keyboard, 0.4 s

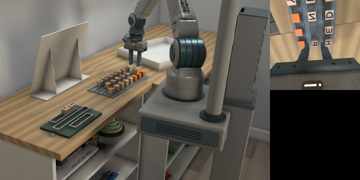R 33 638 1794, 0 100 0, -86 0 51, 34. Base. Camera 1505, 2 40 92, 100 -5 0

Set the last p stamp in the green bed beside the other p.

> d1 f28 s1 e1
